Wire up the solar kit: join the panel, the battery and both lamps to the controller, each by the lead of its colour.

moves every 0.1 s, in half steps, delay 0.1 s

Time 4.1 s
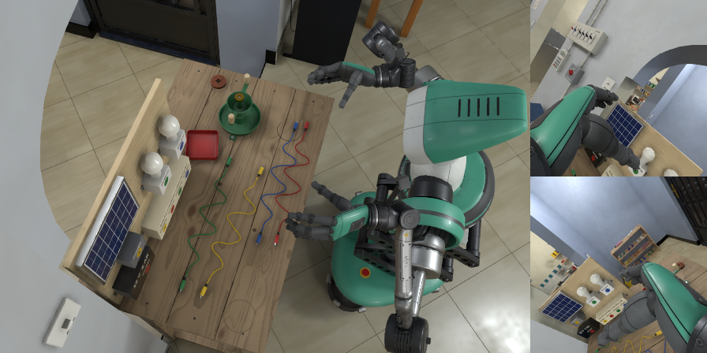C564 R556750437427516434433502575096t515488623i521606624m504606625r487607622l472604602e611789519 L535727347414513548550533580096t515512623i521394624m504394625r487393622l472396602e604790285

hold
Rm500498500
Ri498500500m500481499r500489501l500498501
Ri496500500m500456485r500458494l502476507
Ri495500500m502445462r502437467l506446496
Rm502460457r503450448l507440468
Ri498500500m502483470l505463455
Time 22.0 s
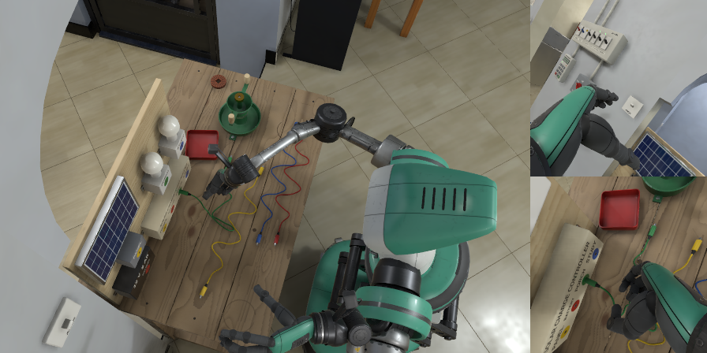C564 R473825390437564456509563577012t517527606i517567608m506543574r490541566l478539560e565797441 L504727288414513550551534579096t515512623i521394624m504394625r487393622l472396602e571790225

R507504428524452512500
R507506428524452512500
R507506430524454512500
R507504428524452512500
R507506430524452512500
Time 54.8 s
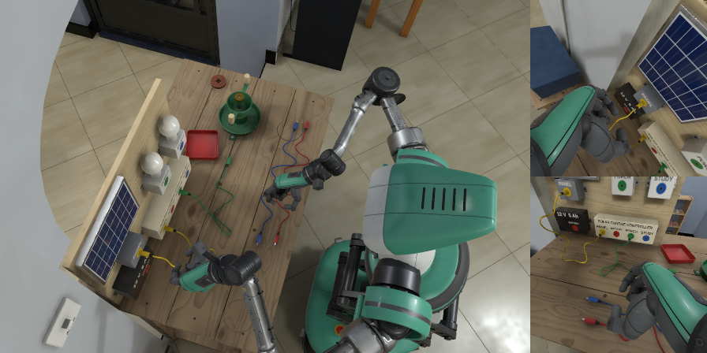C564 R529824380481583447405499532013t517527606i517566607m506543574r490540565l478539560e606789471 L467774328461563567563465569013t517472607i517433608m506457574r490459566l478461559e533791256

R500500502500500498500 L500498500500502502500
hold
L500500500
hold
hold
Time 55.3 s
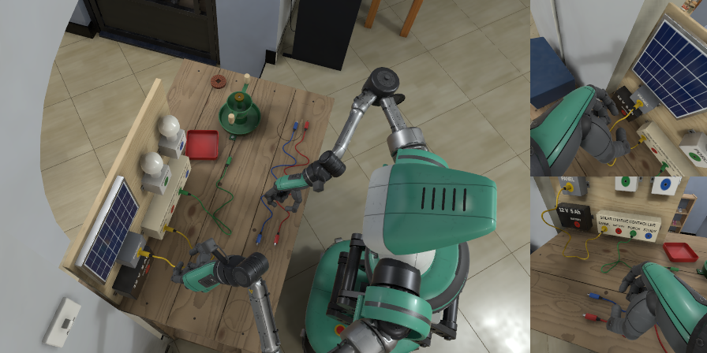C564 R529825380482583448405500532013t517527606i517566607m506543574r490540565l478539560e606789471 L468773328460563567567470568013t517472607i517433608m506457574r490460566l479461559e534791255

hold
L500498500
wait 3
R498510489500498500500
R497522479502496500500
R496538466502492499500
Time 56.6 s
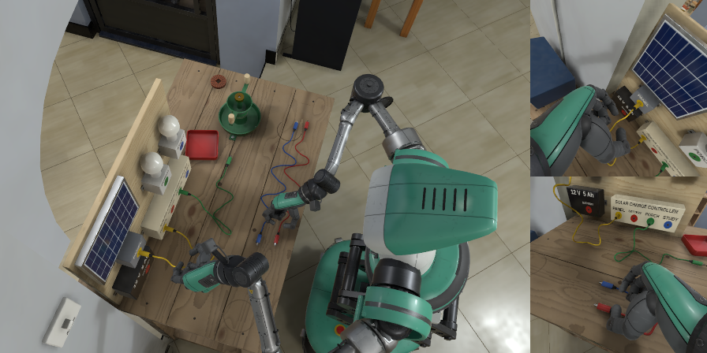C564 R529840371487585448403500525013t517527606i517566607m506543574r490540565l478539560e596793467 L468773328461563567567470568013t517472607i517433608m506457574r490460566l479461559e534790255

R506518499
hold
hold
R500498500
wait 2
R495508488
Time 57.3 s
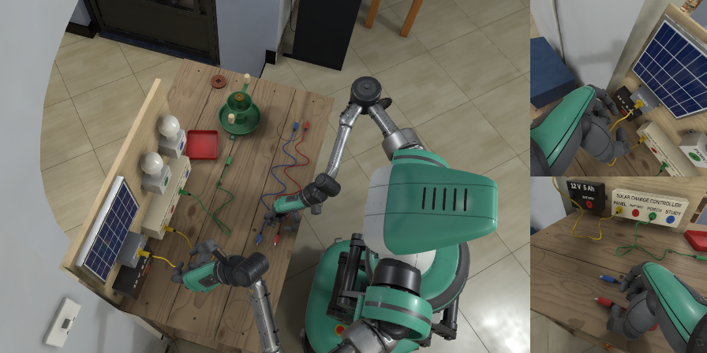C564 R530843370486585449403500525013t517527606i517566607m506543574r490540565l478539560e595796467 L468772328460563567567470568013t517472607i517433608m506457574r490460566l479461559e534790255

R489520477500498500500
R490532475
R492536482
R496536491
R499530498
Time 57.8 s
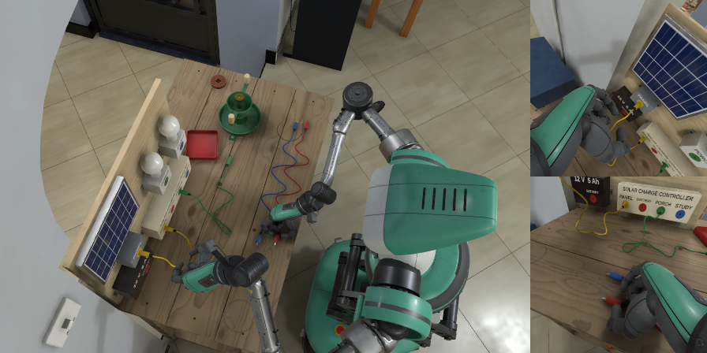C564 R528850366487585449403500524013t517527606i517566607m506543574r490540565l478539560e590799464 L468773328460563567567470568013t517472607i517433608m506457574r490460566l479461559e534790255

R500516500
hold
Rt500500501
hold
Rt500502501i500497500
Rt500505500i501495500
hold
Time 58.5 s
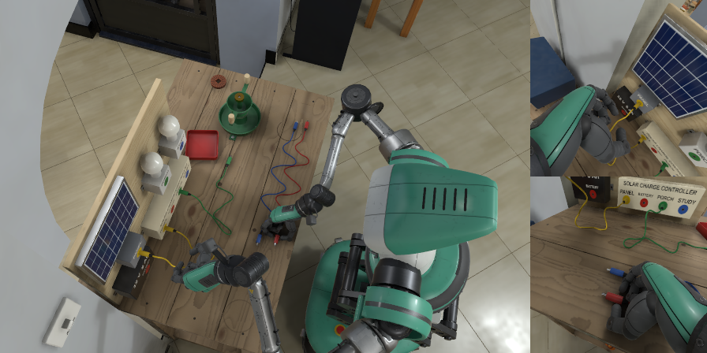C564 R528853366487585449403500524011t518528606i518565608m506543574r490540565l478539560e589802464 L469772328460563567567470568013t517472607i517433608m506457574r490460566l479461559e534790255

Ri501495500
Ri500495500
Rt499502500i500495500
Rt499503500i500495500
Rt500499500i500499500
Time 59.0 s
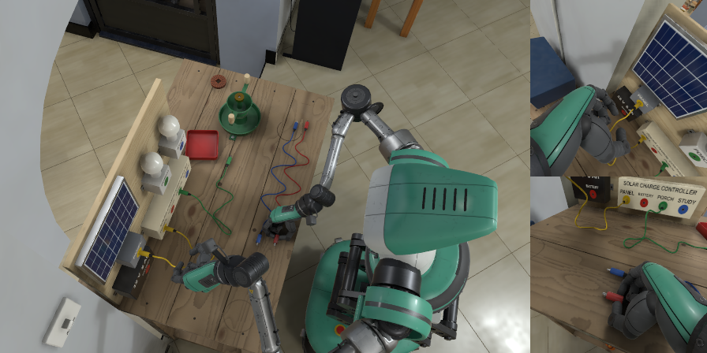C564 R528853366487585449403500524003t518533606i518558608m506543574r490540565l478539560e589802464 L468772328460563567567470568013t517472607i517433608m506457574r490460566l479461559e534790255

Rt500502499i500497498m500500499l501500499
Rt500505497i501495496m500500497r500500497l501500497
Rt500505498i501495497
Rt500503499i501496499m500500497r500500497l501500497
Rm500500497r500500497l500500497
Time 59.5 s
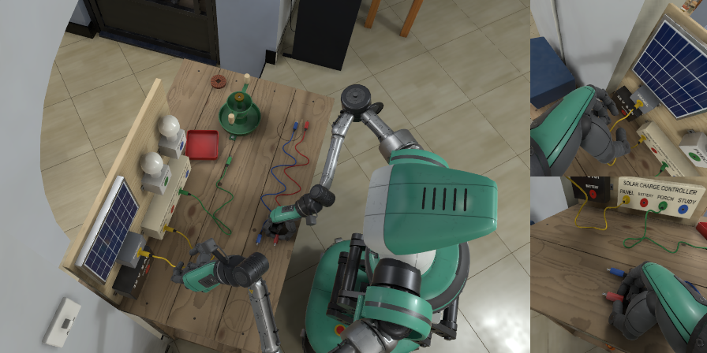C564 R528853366487585449403500524001t518534606i519557607m507543572r490540563l479539557e589802464 L468772328460563567567470568013t517472607i517433608m506457574r490460566l479461559e534790255

Rm500500497
Rm500500497r500501498l500501498
R502498500
R501480504m500500497r499501498l500501499e505482505
R500460510498502500500e509472506
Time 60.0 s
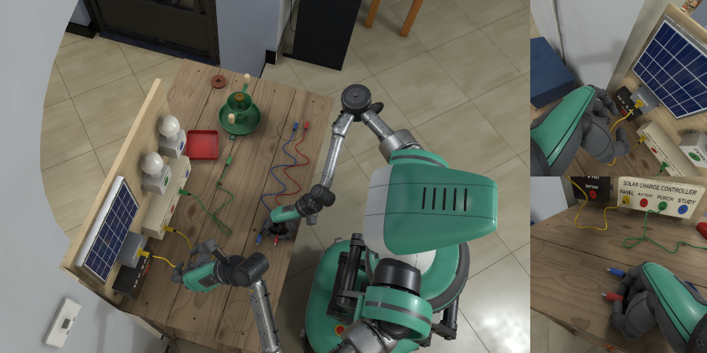C564 R528853366487585449403500524001t518534606i519557608m507543567r491541560l479540554e589802464 L468772328461563567567470568013t517472607i517433608m506457574r490460566l479461559e534790255

R488442514495510497500
R476436515490522491500
R458442513484536488500
R447454508481544485500m500501500r500501499l500501499
R441460506481546485500t500504498i500495497m500501499
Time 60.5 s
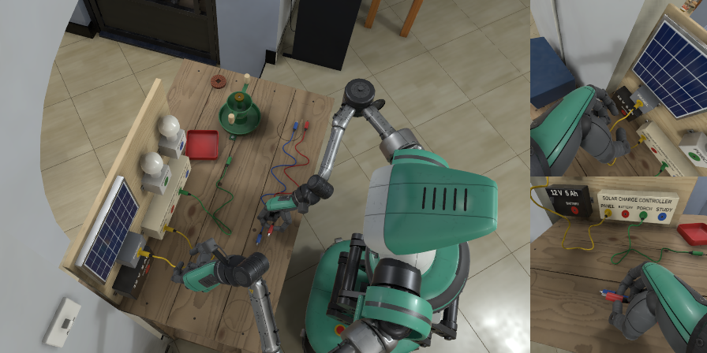C564 R522839369482581444409508542001t518534606i519557608m507543565r490541559l478540554e589795464 L469772328460563567567470568013t517472607i517433608m506457574r490460566l479461559e534790255

R441460506480548487500i501494497r500501498l500501498
R443464507479548487500t501505497i501494496m500501498r500501498
R443470507479548485500t501506497i501493496e459486465
R441478506479548485500t501507497r500501499e459488464
R441484504480548487500
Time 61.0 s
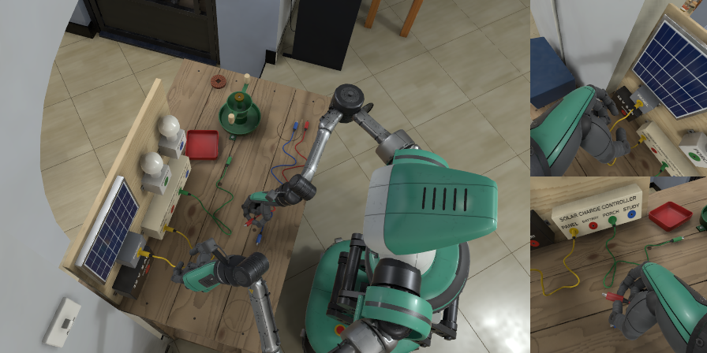C564 R506829371468574441437530572001t518534606i519556608m507545563r490542556l478542551e578792456 L468772328460563567567470568013t517472607i517433608m506457574r490460566l479461559e534790255

R443492505480548487500
R443498505479548485500
R441504504479548485500
R441510504481548485500
R441516504480548487500
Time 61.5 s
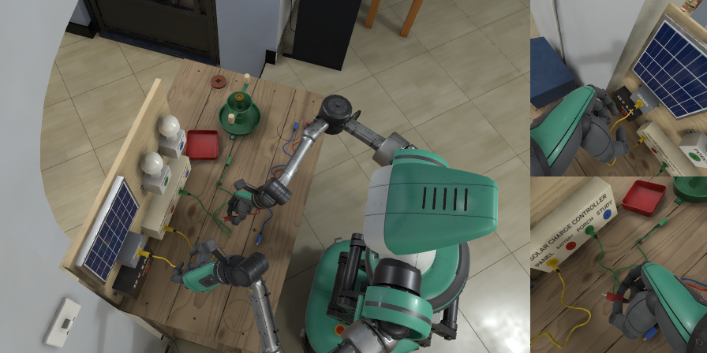C564 R490829372452569445477550583001t518534606i519556608m507545563r490543556l478542551e568793446 L468772328460563567567470568013t517472607i517433608m506457574r490460566l479461559e534790255

R441520504479548487500
R441522504479548487500t501508496i502492496
R439522506480546487500
R430522510484538488500
R423524514490526491500
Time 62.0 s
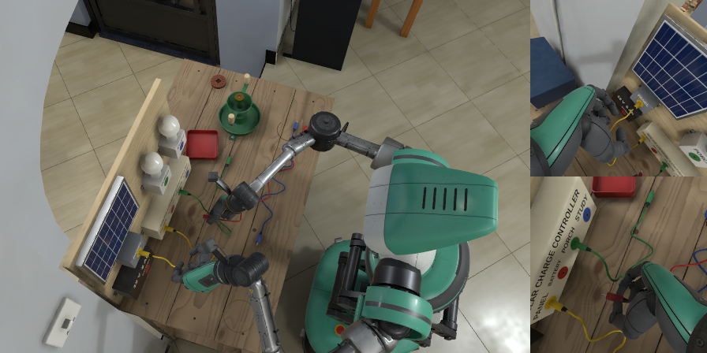C564 R473834374440567456518565574001t518534606i520557608m507545563r490543556l478542551e560796432 L468772328460563567567470568013t517472607i517433608m506457574r490460566l479461559e534790255

R432520517495514497500
R451514517
R475506510
hold
R500498500t501505498i500494497
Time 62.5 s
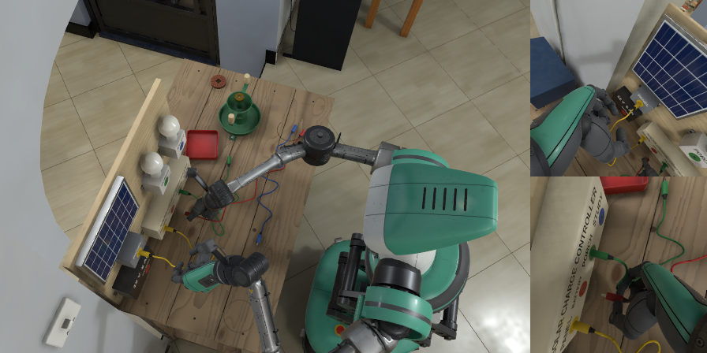C564 R460838377438567459527567570001t518534606i520557608m507545563r490543556l478542551e555796421 L468772328460563567567470568013t517472607i517433608m506457574r490460566l479461559e534790255

Rt500503499i499495498
Rm500500501r500500501
Rl501500501
Ri501495498
hold
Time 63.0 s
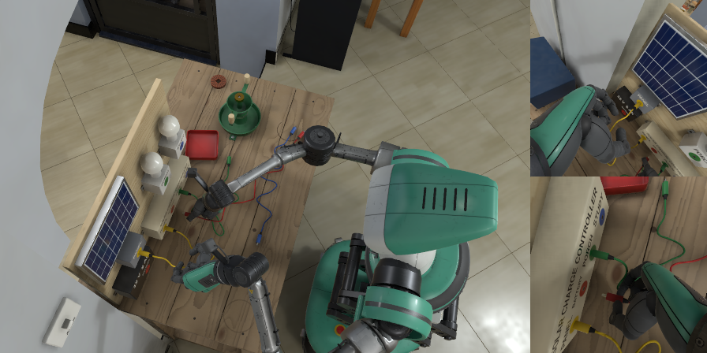C564 R460838377438567459526567570002t517534606i518557608m507545564r490543557l478542552e555796421 L468772328461563567567470568013t517472607i517433608m506457574r490460566l479461559e534790255

hold
hold
hold
R489500503500502502500
R476498507501504504500
R471498508t501504498m500499501r500500501
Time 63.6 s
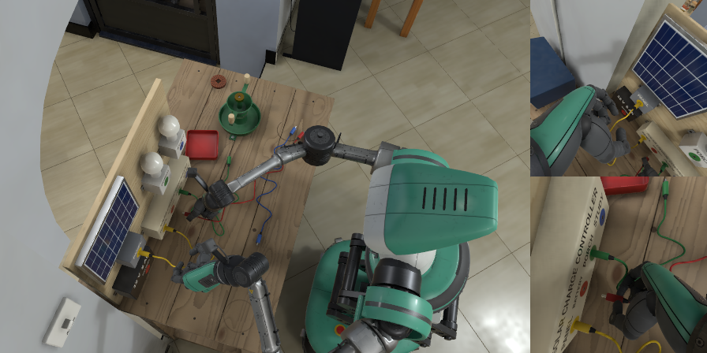C564 R459838377437567460526567570002t517534606i519557609m507545564r490543557l479542552e555796420 L468772328460563567567470568013t517472607i517433608m506457574r490460566l479461559e534790255

R473498510501504502500
R477500509t501505498i501494497
R482498508t501506497i501493496m500501499r500500499l500500499
R486498507t501507497i502492496
R487498509t501508496m500501498r500500498
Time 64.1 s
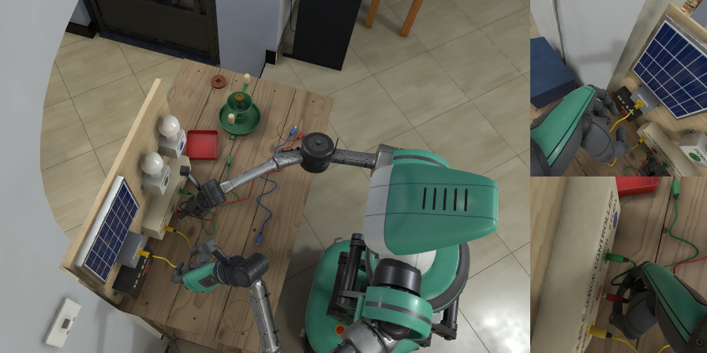C564 R453838379435566462527567569001t517534606i518556609m507544565r490543558l479542552e554796414 L468772328460563567567470568013t517472607i517433608m506457574r490460566l479461559e534790255

R492498508t501509496i502491495
hold
hold
L500500500
hold
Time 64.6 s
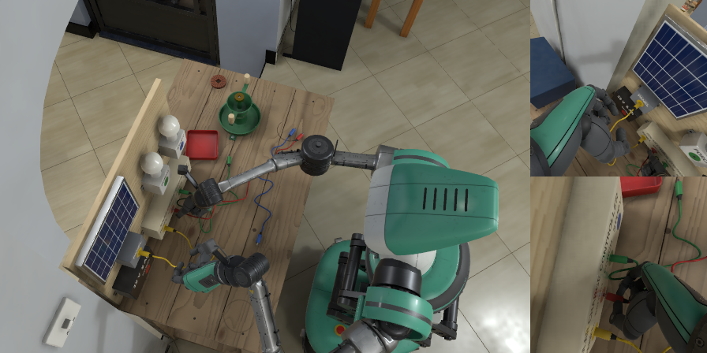C564 R452838379435566462527567569001t517534606i519556608m507545563r490542556l478542551e554795412 L469772328460562567567470568013t517472607i517433608m506457574r490460566l479461559e534790255

R497498503
hold
hold
hold
R497496505501492504500t502511494i502489493m500500501
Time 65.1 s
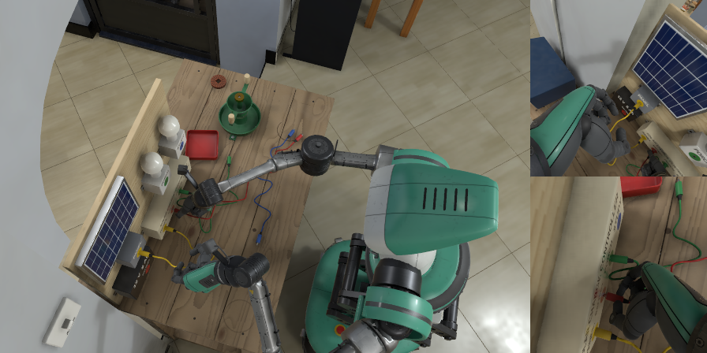C564 R451838379435566462527567569001t517534606i519556608m507545563r490542556l478542551e553795412 L469772328460562567567470568013t517472607i517433608m506457574r490460566l479461559e534790255

R495496503502488509500t503520488i504481486m500499502r500500501l500500501
R493496504502490507500t505529479i506473477
R490494506i506473476m499500500
R488496507m500501499r499501499l500500499
R486496509
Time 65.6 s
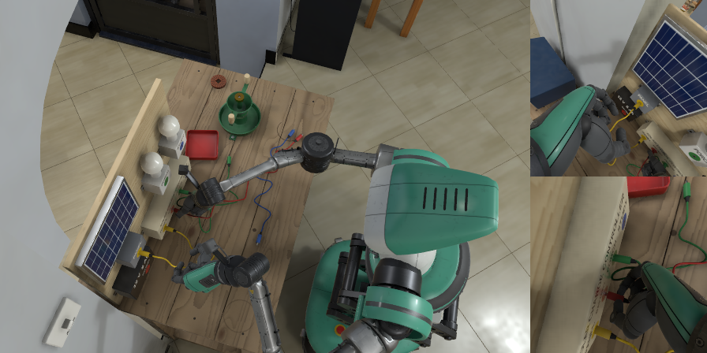C564 R451838379434563460521567571000t517536606i518557609m506545564r490542557l478542552e554796414 L469772328460562567567470568013t517472607i517433608m506457574r490460566l479461559e534790255

R483496510m500500499
R483496510
R484498508
R483498510
R483498510
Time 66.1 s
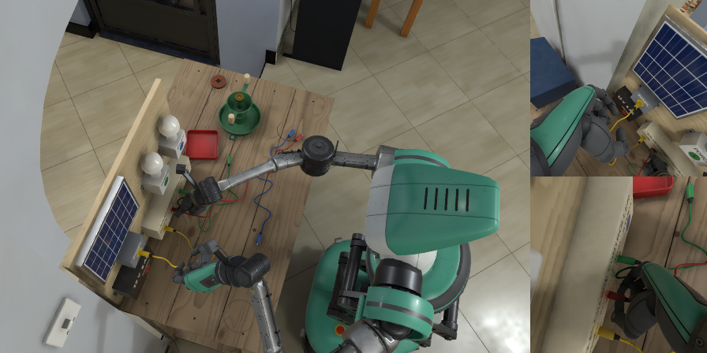C564 R449837380435564459521567571000t516538605i518559609m506545563r489543556l478542551e553795411 L469772327460562567567470568013t517472607i517433608m506457574r490460566l479461559e534790255

hold
hold
hold
hold
R492500508t506525482i507471477
R495500505t506521485i506474481m500500499r500500499l500501499
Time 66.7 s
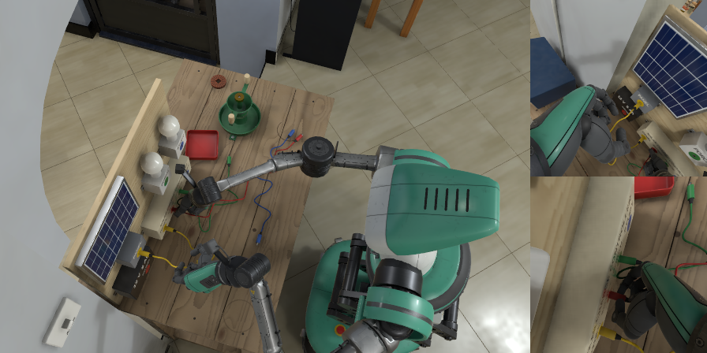C564 R449837380435564459521567571000t515538605i518559609m506545563r489543556l478542551e553795410 L469772327460562567567470568013t517472607i517433608m506457574r490460566l479461559e534790255

R500500502t505518489i505477485m500501498r500501498
R502500500t504514493i504481489l500501499
R504498499t503510495i503485492
R504498499t502506497i502489495
Rt502505498i502491496m500500501
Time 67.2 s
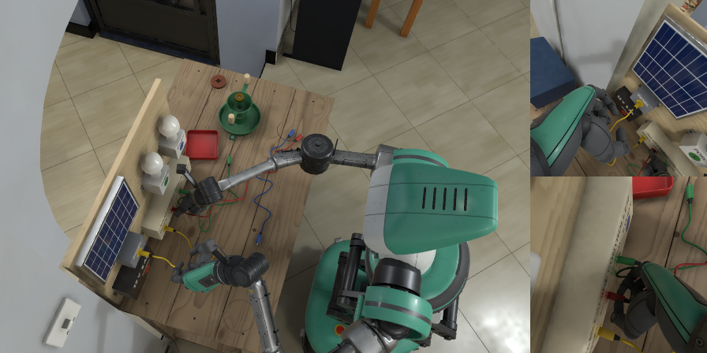C564 R449837380434564460521567571001t516536606i518557609m506546561r490544554l477543550e554795413 L468773328461563567567470568013t517472607i517433608m506457574r490460566l479461559e534790255

R503498497t502505498i502492496m500499501r500500501l501499501
Rt501504498
Ri501493496m500499502r500499502
Rt501503499i501493497l500499501
R500498498t501501499i500497497m500499504r500499502
Rt500496500i499504498m500500506r500498506l501498505
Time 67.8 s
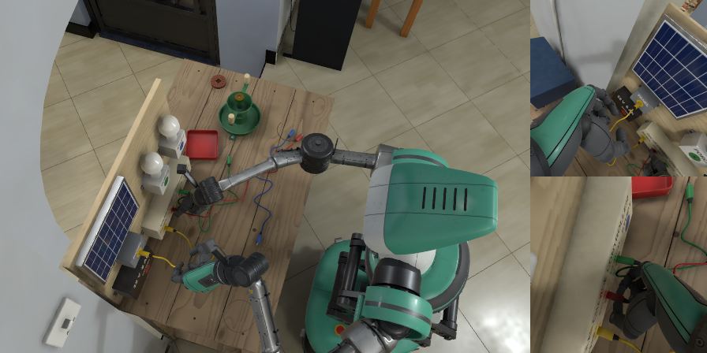C564 R450837380434563459521567571001t517535606i519557609m506545563r490543556l478542551e554795413 L468773328461563567567470568013t517472607i517433608m506457574r490460566l479461559e534790255

Rt500493501i499508498m500501507r500498508l502497506
Rt500492502i499508499m500500506l501499507
Rt500496500i499507500m500500503r500499504
Ri499505500m500499503r500500502l500500502
Rr500500501
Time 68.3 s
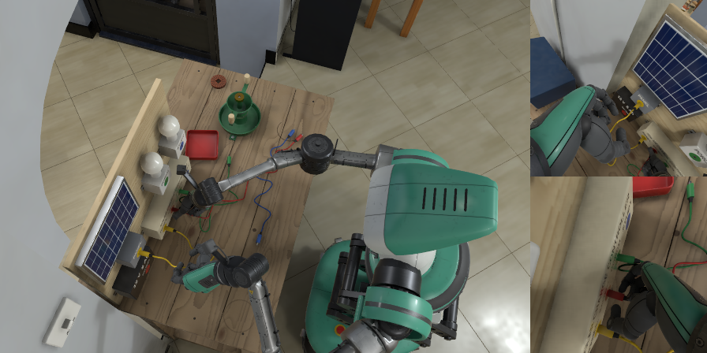C564 R450837379434563459520567571013t517527607i518566607m506544572r490540565l479539559e554795413 L468773327460563567567470568013t517472607i517433608m506457574r490460566l479461559e534790255

Ri499502500
Rm500500501
R503496503
R517486508
R534474512i499500500
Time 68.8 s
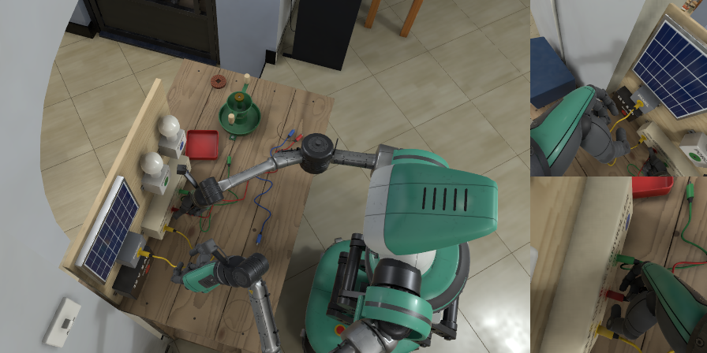C564 R450837379434563459520567571014t518527606i517568607m506544574r490540566l479539559e554795413 L468773327461563567567470568013t517472607i517433608m506457574r490460566l479461559e534790255

R557458512
R576444510502500500500i500500501
R588424511507496504500
R589410515514488510500i500499500
R577400529523482514500
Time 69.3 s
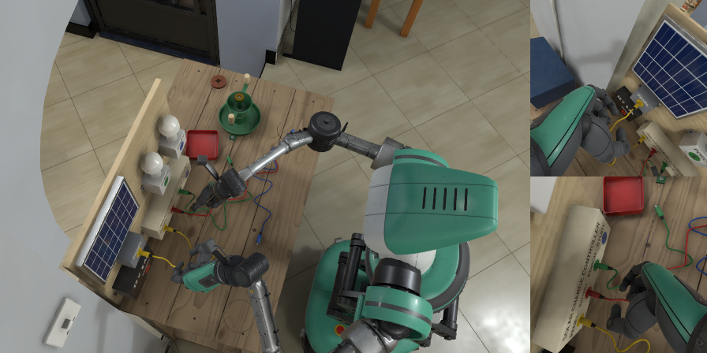C564 R467824382433563460517565574013t518527606i517568608m506544574r490540566l479539559e559792430 L469772328461562567567470567013t517472607i517433608m506457574r490460566l479461559e534790255

R567396547531476518500
R560392558535474519500
R560392560537474519500
R560392560536474521500
R558394559534472521500
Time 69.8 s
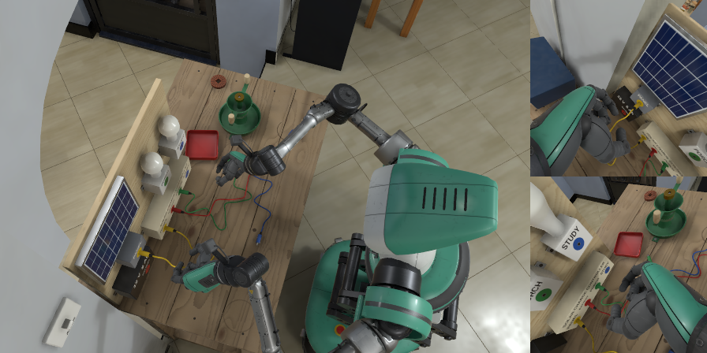C564 R483797395431563463491543590013t518527606i517567608m506544574r490540566l479539559e571781448 L469772328461562567567470568013t517472607i517433608m506457574r490460566l479461559e534790255

R558394559534472521500
R558394559534474521500
R554402556532476520500
R549412551529478517500
R536432538523484514500
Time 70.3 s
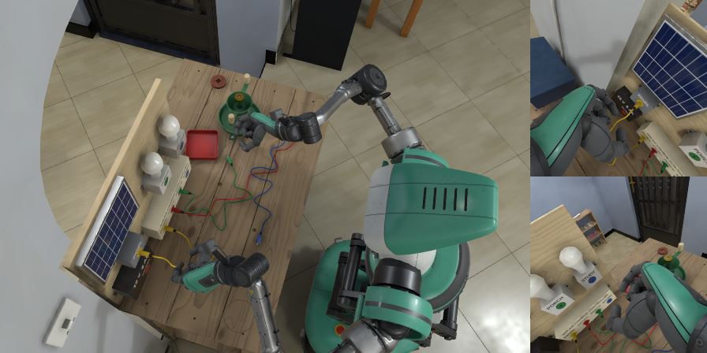C564 R497771410429560465464511593013t518527606i517567608m506544574r490540566l479539559e590774461 L469772328461562567567470568013t517472607i517433608m506457574r490460566l479461559e534790255

R525454526516490510500 L501500502
R511476513507494506500 L511506513500504502500
L524514528498510501500
L542526549495516503500
L556534567493522504500
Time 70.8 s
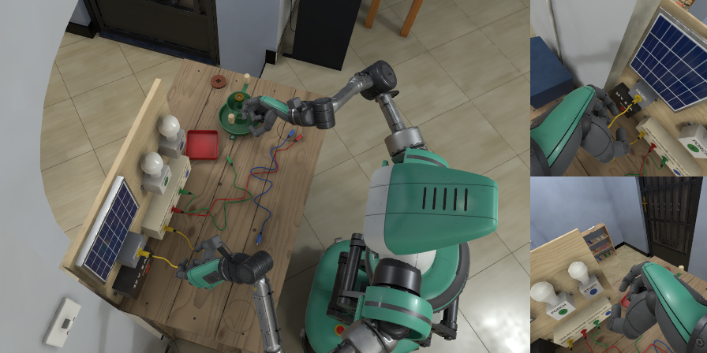C564 R502762415427559465457500590013t518527606i517567608m506544574r490540566l479539559e598774465 L472774332463563568570471565013t517472607i517433608m506457574r490460566l479461559e534791255

L567540580492528506500
L574544588492530506500e490512516
L576546588492530506500e487512521
Re502494499 L575544590490530506500e482510531
L573544590490532506500
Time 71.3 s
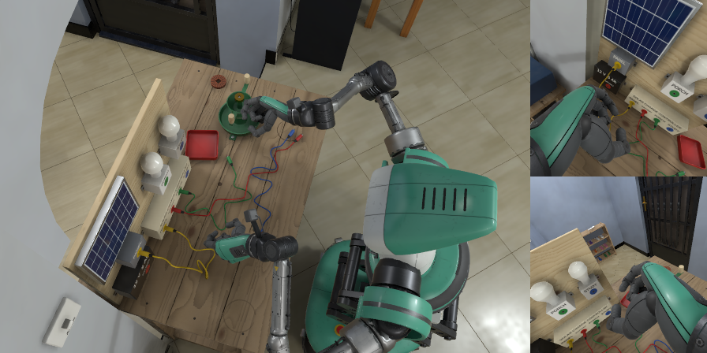C564 R501763415427559465457500590013t518527606i517567608m506544574r490540566l479539559e598774465 L491786353476566571586480547013t517472607i517433608m506457574r490460566l479461559e531795258

L573544591490532506500
L570548593492532506500
L567546596492532506500e479510563
L563548597492532506500e480508565
L561546599490532506500e483508572
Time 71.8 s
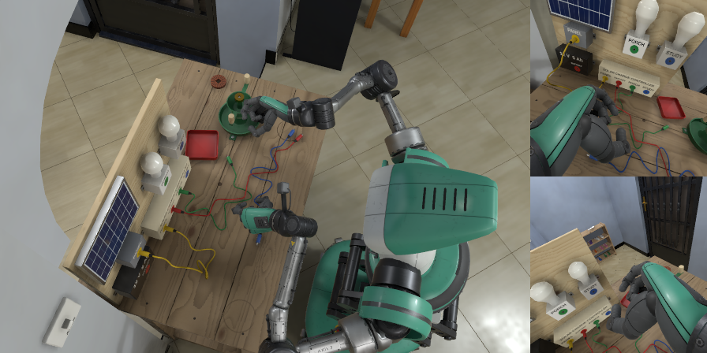C564 R501763415427559465457500590013t518527606i517567608m506544574r490540566l479539559e598773465 L509798377492571570597488523013t517472607i517433608m506457574r490460566l479461559e526798271

L558548602490532506500e486510577
L555548604492532506500e489510580
L551550605492532506500e493512581
L545548605492532506500e499510582
L542546607492532508500e505506583
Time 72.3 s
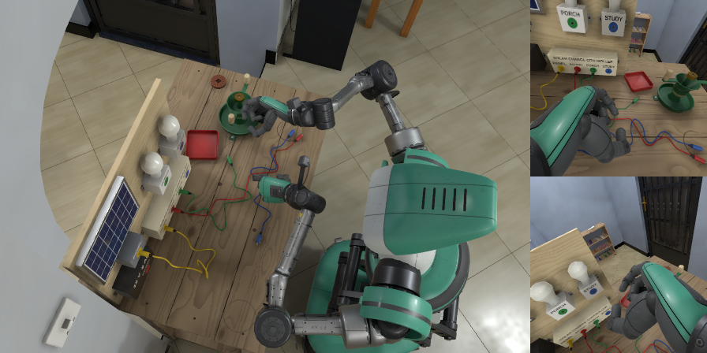C564 R501763415427559465457500590013t518527606i517567608m506544574r490540566l479539559e598774465 L524811404508577564600494495013t517472607i517433608m506457574r490460566l479461559e522801292

L542548609492532508500e510508585
L541550611492532508500e514508586
L539550610490532506500e520506587
L536552605490530506500e525504584
L535552601492528506500e527482576
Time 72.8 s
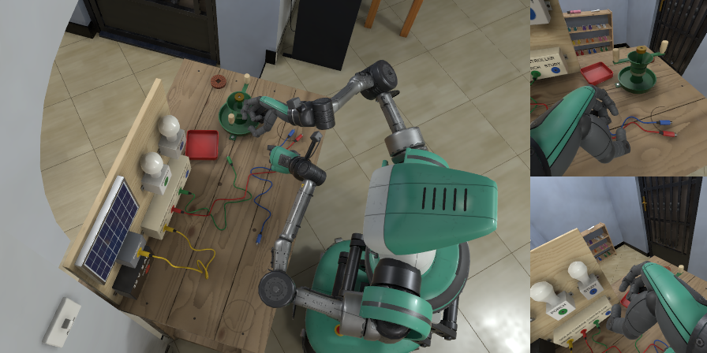C564 R501763415427559465457500590013t518527606i517567608m506544574r490540566l479539559e598773465 L536824431520583553594498466013t517472607i517433608m506457574r490460566l479461559e525802314

L529560583497520505500e526478564
L520566560499512504500e524498547
L512560538e517518531
L505544522e512520519
L500524508
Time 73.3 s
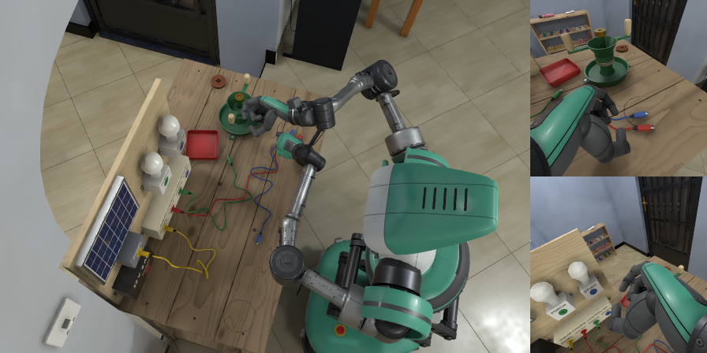C564 R502763415427559465457500590013t518527606i517567608m506544574r490540566l479539559e598773465 L543840448524585547589500454013t517472607i517433608m506457574r490460566l479461559e532801330

hold
L500500498500500500500
hold
Lt500503500i500498500
L501498502499504498500t499509501i499492499
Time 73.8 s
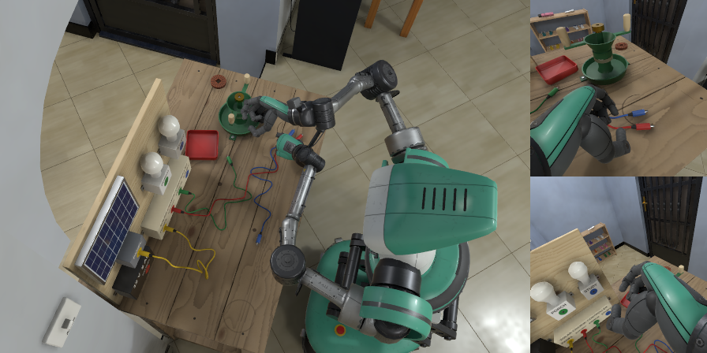C564 R501762415427559465457500590013t518527606i517567608m506544574r490540566l479539559e598773465 L543842449524585547589500454013t517473607i517433608m506457574r490460566l479461559e533803331

L507498504495508497500t498513503i498487502
L511498505493512496500t497515510i498484510
L513498505493512496500t499514514i499488515
L511498507493512496500t500510512
L511496505493512496500i500496505
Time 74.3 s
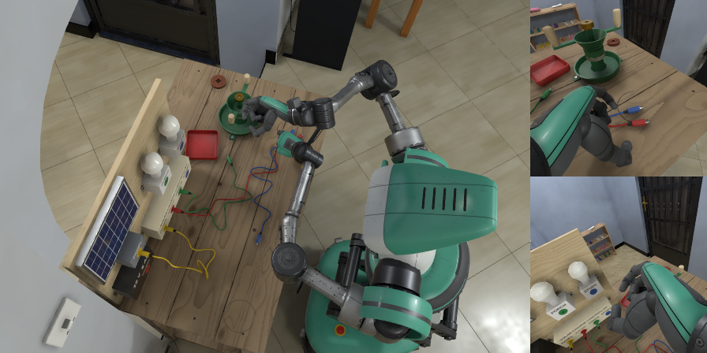C564 R501762415427559465457500590013t518527606i517567608m506544574r490540566l479539559e598773465 L545842450530586541585495447043t515492619i515413621m506456574r490460566l479461559e533802332

L511496505493512494500i500498502
L513498505493512494500
L511500505493512496500
L511498505493512496500t500501500
L511498505493512496500e509486514
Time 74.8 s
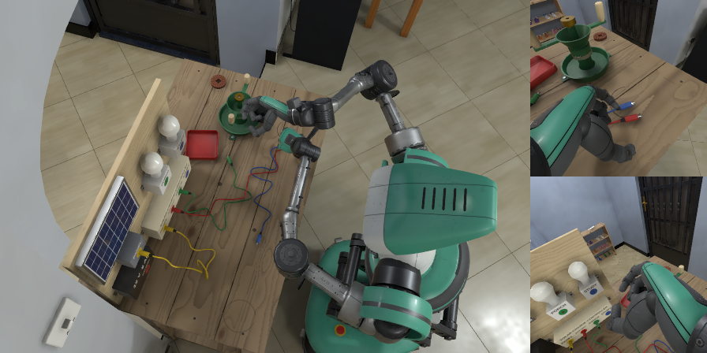C564 R501762415427559465457500590013t518527606i517567608m506544574r490540566l479539559e598773465 L548841451538587531578488439047t515495623i515411624m506456574r490460566l479461559e535802335

L511498507493512496500e509480514
L511498505493512496500e509482514
L511500505493510496500e509488513
L506498501497506497500e504492507
L502498500
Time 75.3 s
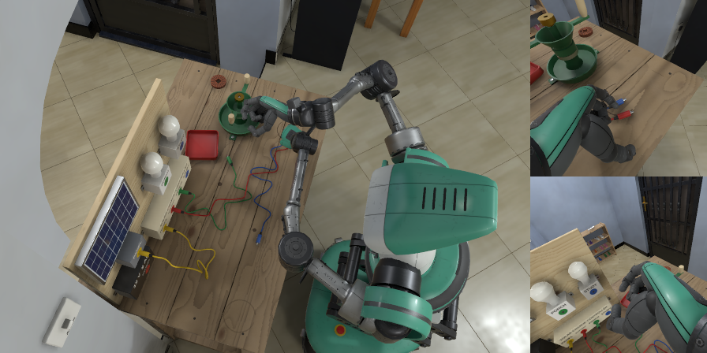C564 R501762415427559465457500590013t518527606i517567608m506544574r490540566l479539559e598773465 L551841452544587521571481432047t515496623i515411624m506456574r490460566l479461559e537798339

hold
hold
L505512505
L508524508
L510528502
L510522494
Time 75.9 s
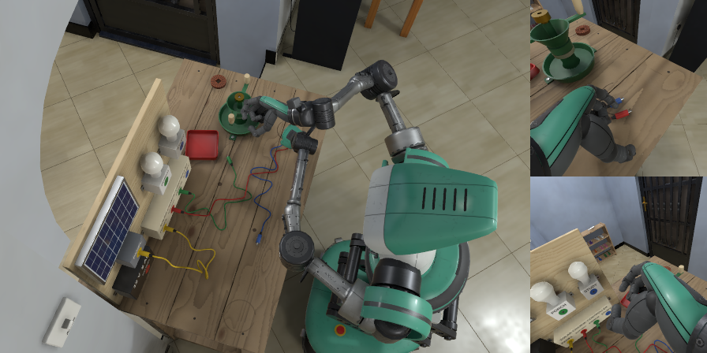C564 R501762415427559465457500590013t518527606i517567608m506544574r490540566l479539559e598773465 L552843453544587521571481432047t515496623i515411624m506456574r490460566l479461559e538799340

L514512485500498502500
L522502478
L524492479
L518484484
L510472492
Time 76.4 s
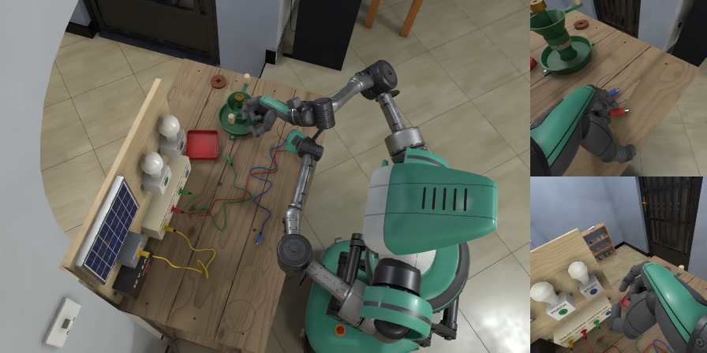C564 R501762415427559465457500590013t518527606i517567608m506544574r490540566l479539559e598773465 L556846449543588522571481433047t515496623i515411624m506456574r490460566l479461559e536800337

L502464499
L498474501
hold
L500498500
hold
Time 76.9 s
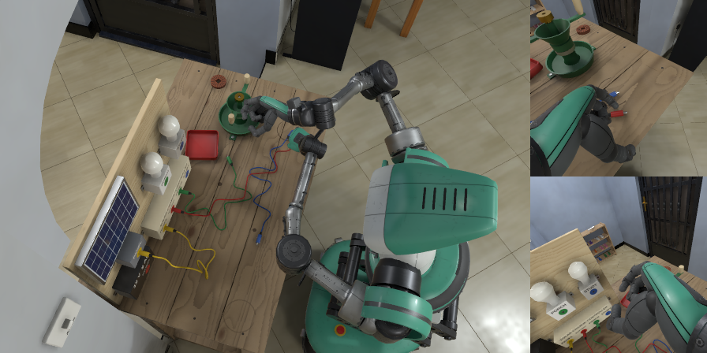C564 R501763415427559465457500590013t518527606i517567608m506544574r490540566l479539559e598773465 L557840448543588521571481432047t515496623i515411624m506456574r490460566l479461559e536797337

L500500500500502500500t500499498i500503495
L494502499504504501500t500494493i500508487e495498495
L488502499506506501500t501488484i501511484
L482504500510508502500t501488486i501510489
L482506500510510502500t500490491i501510496
L482506500510510502500t501491497
